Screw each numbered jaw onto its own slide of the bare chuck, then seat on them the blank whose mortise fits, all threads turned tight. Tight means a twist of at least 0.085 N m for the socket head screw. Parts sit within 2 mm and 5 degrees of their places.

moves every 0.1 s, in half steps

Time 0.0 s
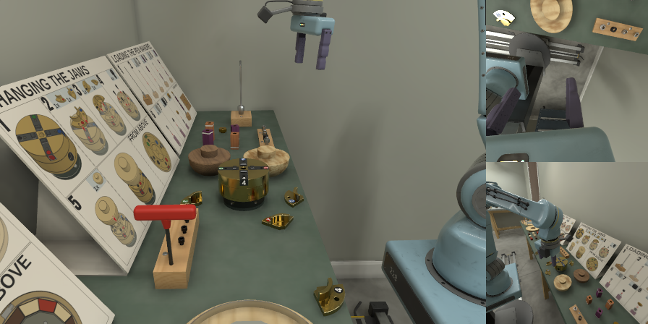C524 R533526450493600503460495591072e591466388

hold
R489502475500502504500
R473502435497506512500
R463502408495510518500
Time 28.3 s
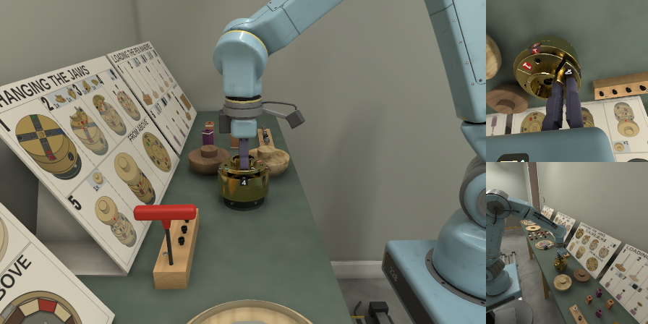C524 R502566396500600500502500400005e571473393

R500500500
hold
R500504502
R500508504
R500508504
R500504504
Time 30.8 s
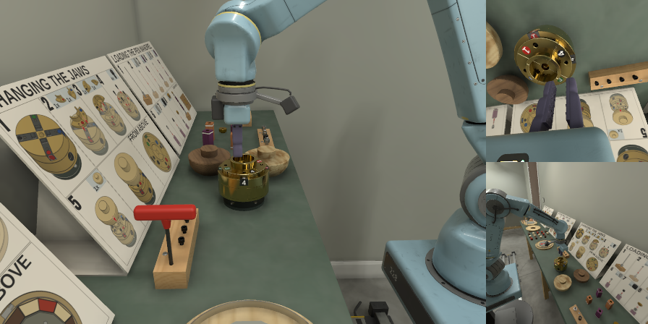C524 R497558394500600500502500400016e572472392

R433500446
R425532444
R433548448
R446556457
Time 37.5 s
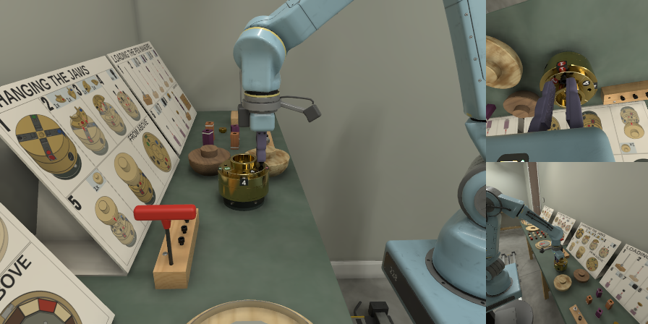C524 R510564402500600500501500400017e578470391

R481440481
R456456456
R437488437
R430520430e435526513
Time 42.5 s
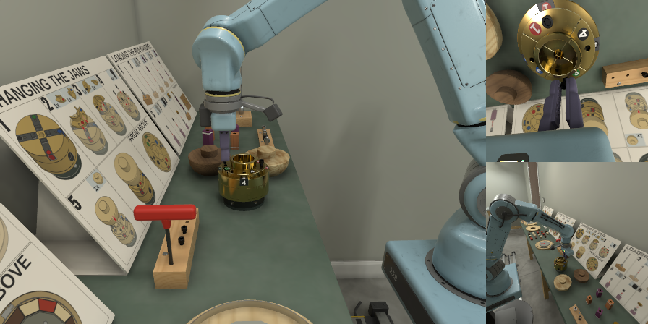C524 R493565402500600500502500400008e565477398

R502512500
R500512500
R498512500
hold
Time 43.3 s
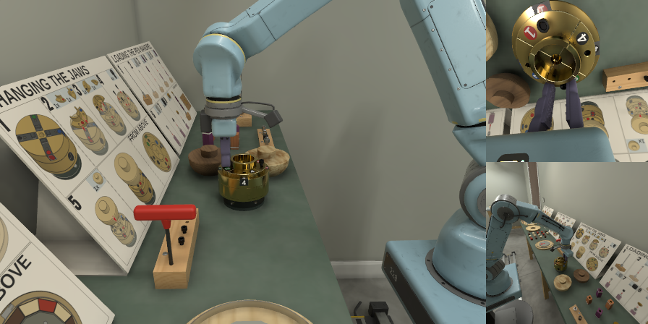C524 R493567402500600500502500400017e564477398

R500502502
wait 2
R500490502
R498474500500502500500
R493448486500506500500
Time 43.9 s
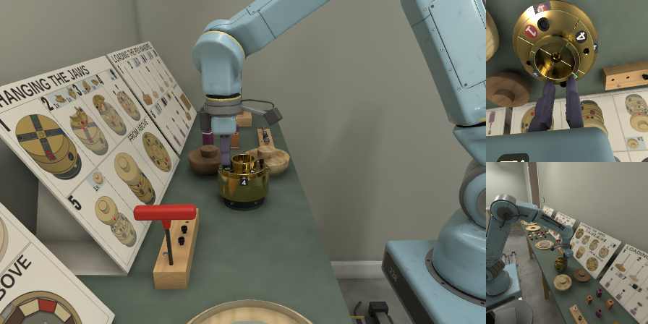C524 R493565402500600500501500400017e565477398

R486434463502512500500
R474462431502514500500
R463506406500516500500
R459538396498518500500
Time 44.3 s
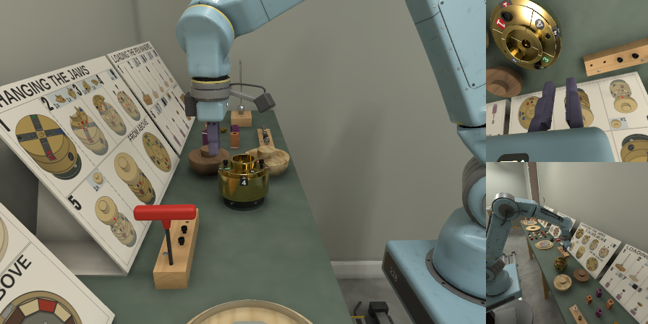C524 R487558388500600500491500400017e563476391

R463554400500516500500
R467560412500516500500
R468562422500514500500e445532479
R477554441500512502500
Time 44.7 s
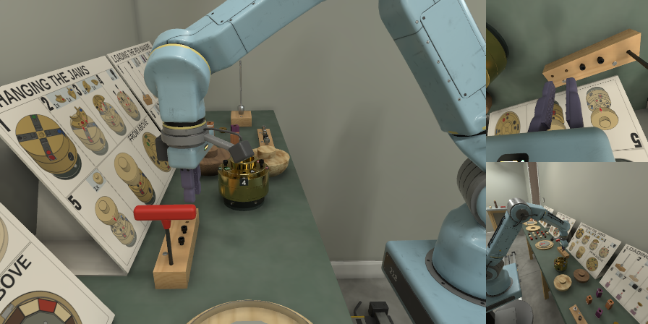C524 R480570369501600501479501402017e550482386

R484544457498510502500
R491524476
hold
hold
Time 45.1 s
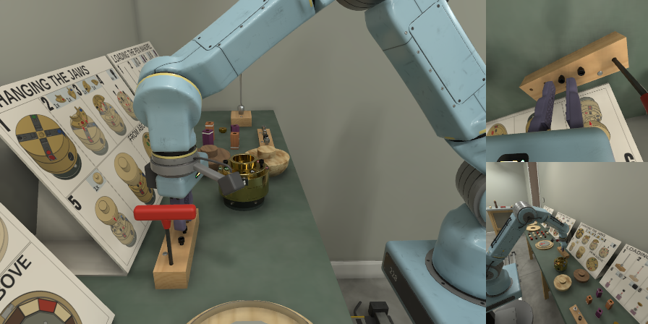C524 R477576363500600500475500403017e546485383

hold
R500504502
R500510502
R500514502
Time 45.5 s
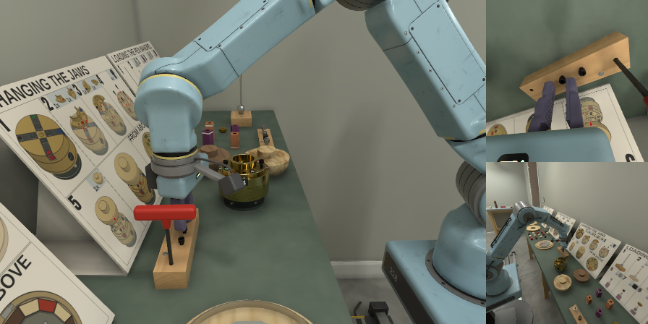C524 R477577363500600500475500403017e545486384

R500516502
R502510502
R502504504
hold
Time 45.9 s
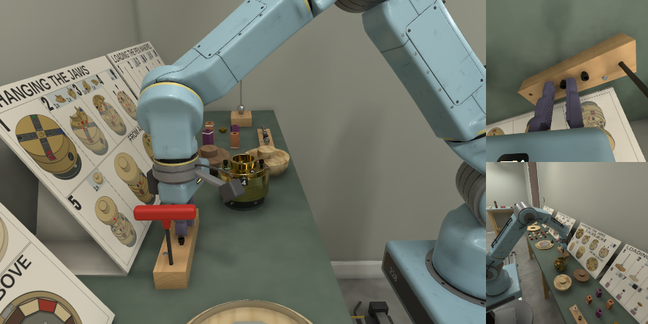C524 R477579364500600500475500403017e545486384

hold
R500502500500500500483
hold
hold
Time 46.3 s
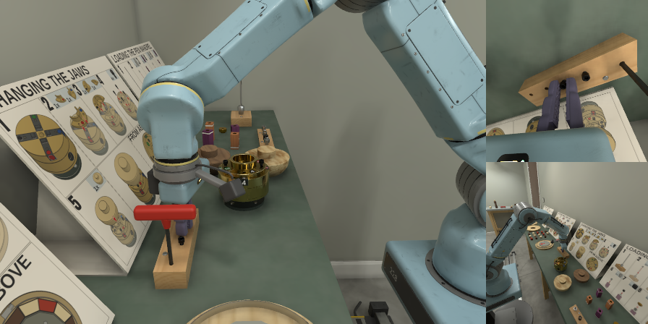C524 R477580364500600500475500403010e545486384

hold
hold
hold
hold
hold
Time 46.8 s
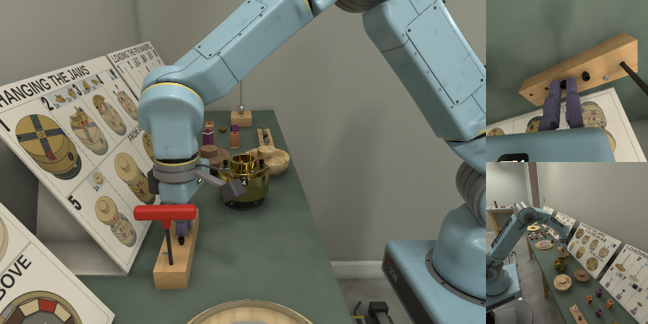C524 R477580364500600500475500403008e545486384

R500488500
R502476504500504500500
R517466523500530500500
R534460544500560498500
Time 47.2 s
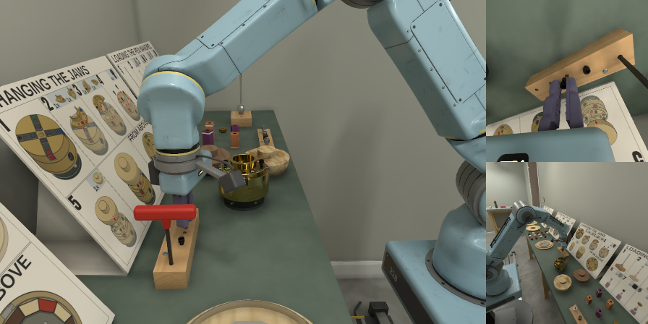C524 R479575366500600500466500406008e548484384

R549456563500580498500
R554458573500588500500
R558462577500590500500
R556466575500588498500
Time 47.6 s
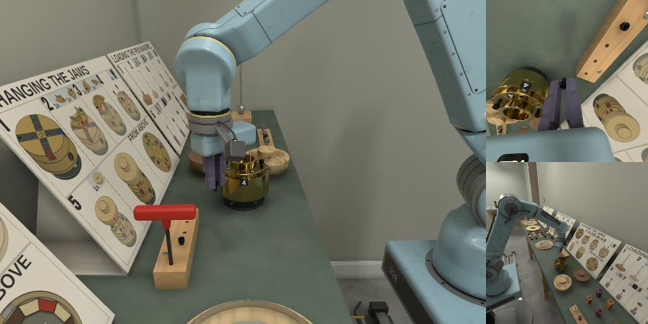C524 R490566381499600500417499445008e562475384

R549476567500576498500
R541486556500562500500
R530500540500548500500
R521510527500536498500
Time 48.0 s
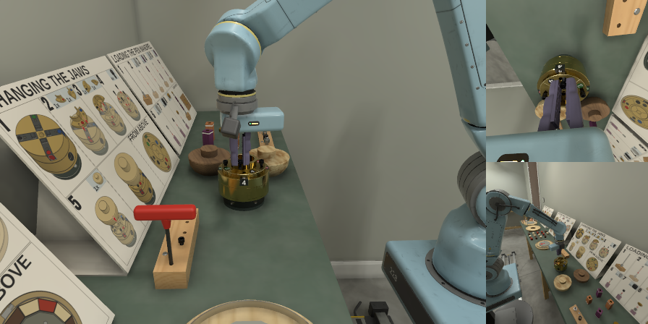C524 R499563393500600500400499490008e570472383

R509510513500518498500
hold
R500502500
hold
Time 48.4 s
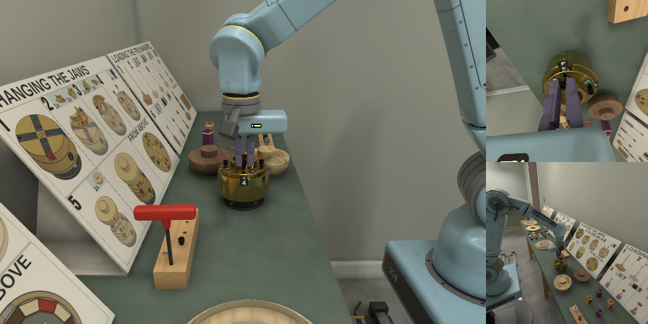C524 R501564394500600500400500499008e570472384

hold
R500502500
R500506500
R500510502
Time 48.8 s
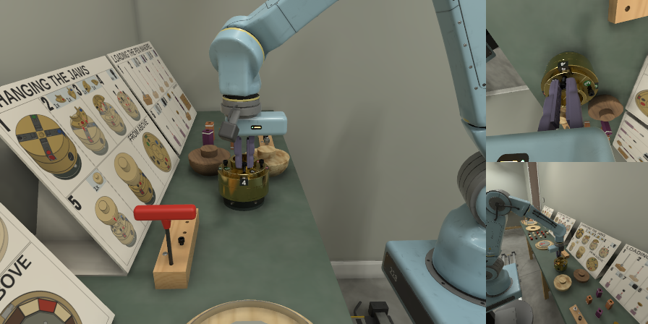C524 R501565394500600500400500498008e570472384

R500510500
R500512500e496502508
R500512500e496502508
Re498500504
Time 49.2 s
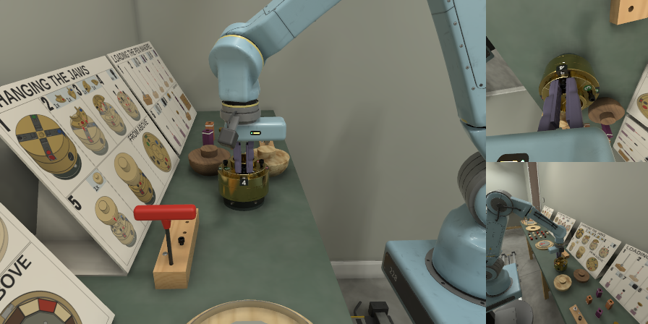C524 R500567394501600500400501498008e569472385

hold
hold
hold
R502502500500500500510
R500502500500500500509
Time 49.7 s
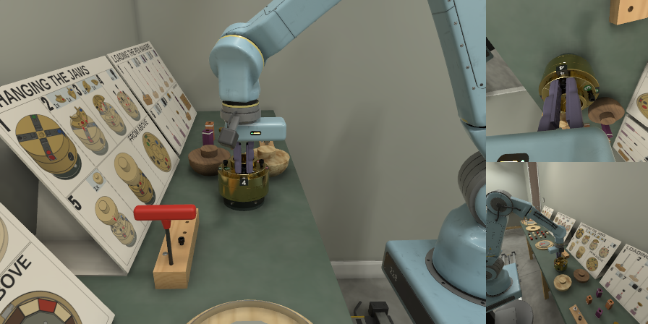C524 R500568394500600500400500498011e569472385

hold
hold
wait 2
R502488500
R498476496
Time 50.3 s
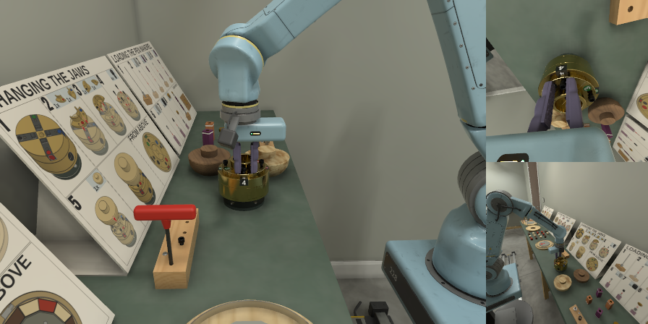C524 R500567394500600500400500498017e569472385

R485468473500490500500
R471468446500476500500
R458478428502444500500
R454486420500414500500
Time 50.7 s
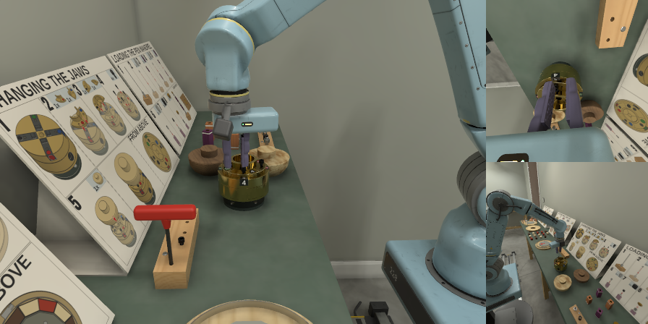C524 R495561385500600500403500477017e567473382

R452494417500400500500
R452504417500400500500
R454516418500400500500e448528501
R456528424500400500500e444532503
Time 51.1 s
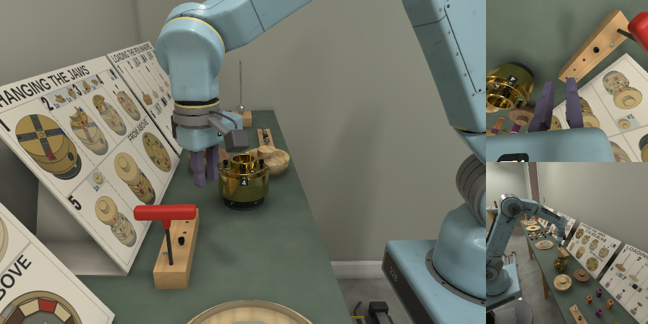C524 R484562367501600500445500417017e557477381

R463544438500404502500e444536505
R471558450500416502500
R483558471500450500500
R495548486498482500500
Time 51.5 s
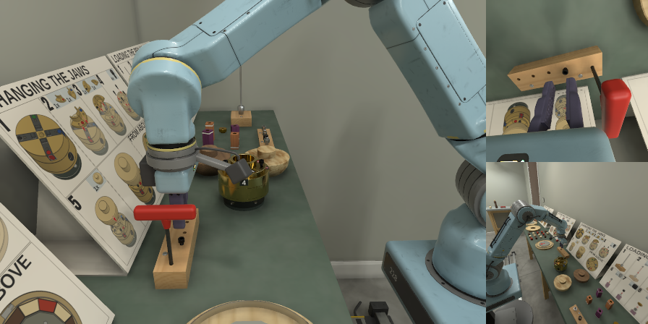C524 R478573356500600500500500400017e546485382

R500528496
R500510500500500500500
hold
hold
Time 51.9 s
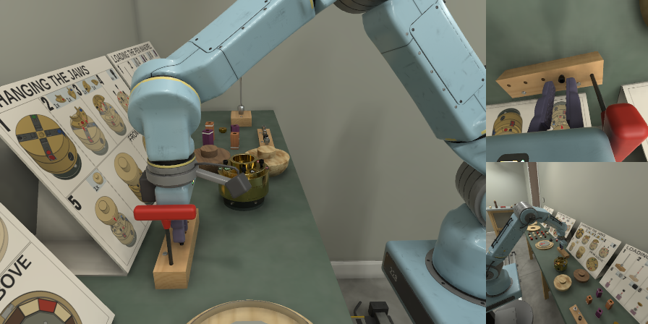C524 R478576355501600500502500400017e544486382

R500506502
R500512502
R500516500
R500514500
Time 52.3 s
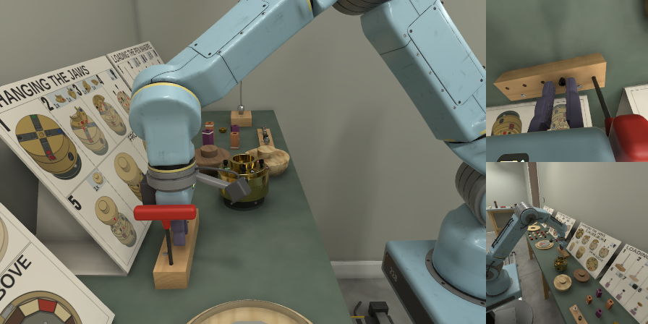C524 R478578356500600500501500400017e543487382

R500510502
R500504504
hold
R500500502
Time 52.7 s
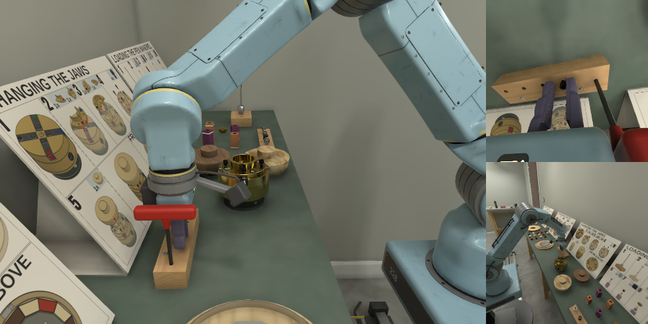C524 R478580356500600500501500400017e543487382

R500500500500500500483
R500500500
hold
hold
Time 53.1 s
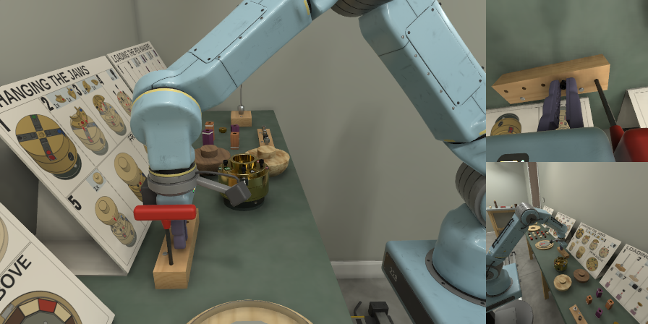C524 R478580356500600500501500400009e543487382

hold
hold
hold
hold
R500490500
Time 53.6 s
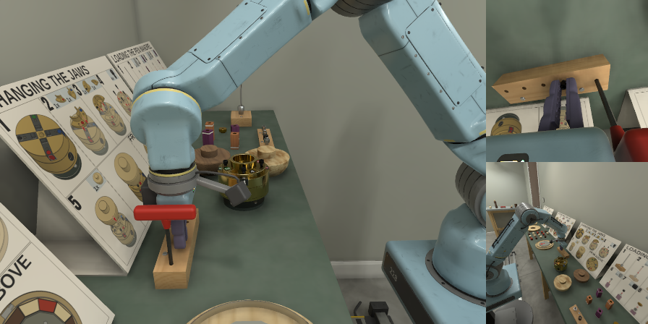C524 R478580356500600500501500400008e543487382

R502476504500504500500
R511460527500524500500
R521450555500548500500
R532446578500562500500
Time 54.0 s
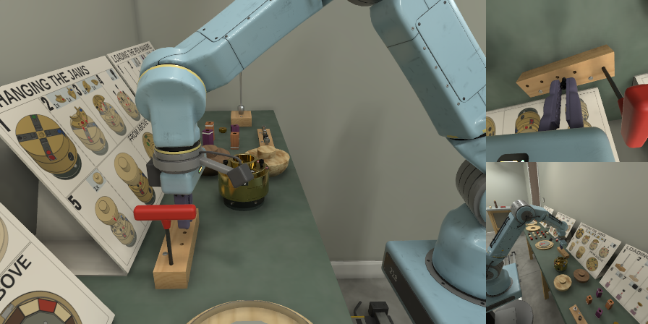C524 R480572362500600500483500401008e549483383

R535448590500568500500
R537450596500572500500
R537452598500572500500
R537458596500572498500
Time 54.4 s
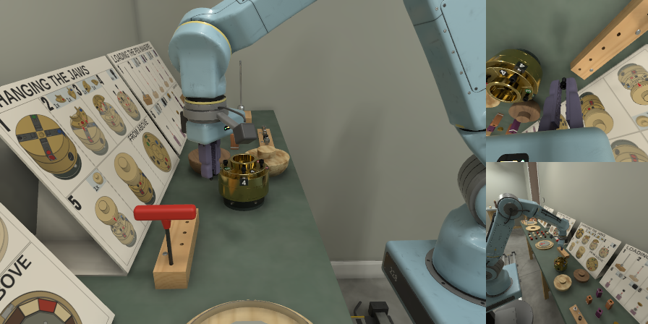C524 R487562379499600500441500419008e562475386

R541464600500574498500
R541476604500572500500
R537490598500568500500
R530514582500560500500
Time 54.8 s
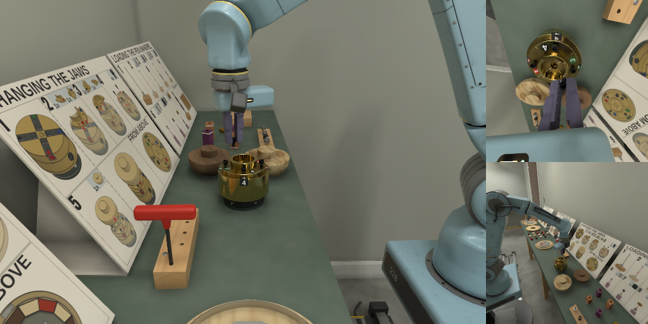C524 R496556401500600500408500462008e570472388

R523532559500548500500
R514542533500536498500e491506518
R505540514500526498500
R502524504502514500500
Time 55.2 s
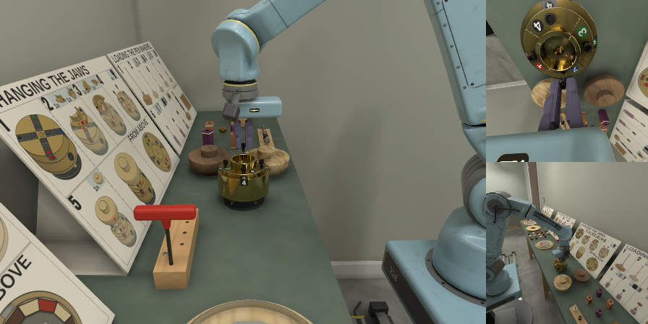C524 R500563412500600500400500497008e569473391

hold
hold
hold
R498504498
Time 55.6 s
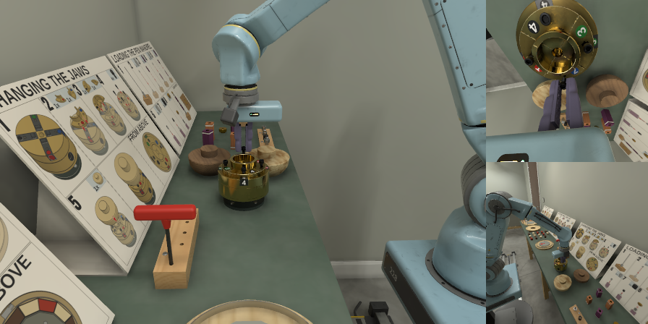C524 R500564412500600500400500499008e569473391

R498506496
R498510498
R500510500
R500512500
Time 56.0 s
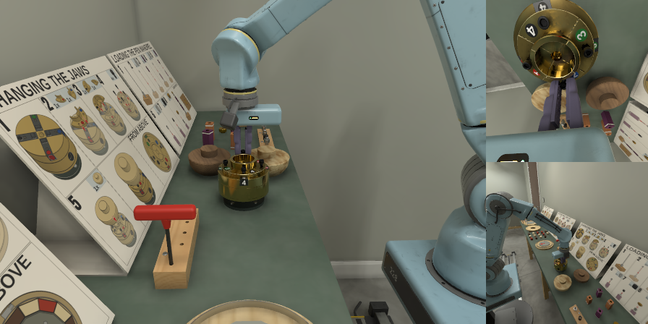C524 R500566412500600500400500499008e568474391

R500510500
R500506500
hold
R500500500
hold
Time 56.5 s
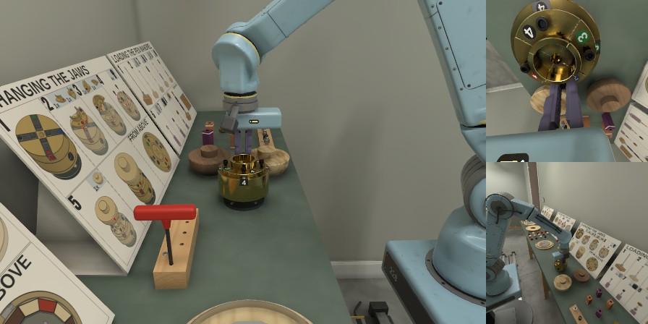C524 R500568412500600500400500498008e567474392

R500500500500500500510
R500500500500500500509
R498500500
hold
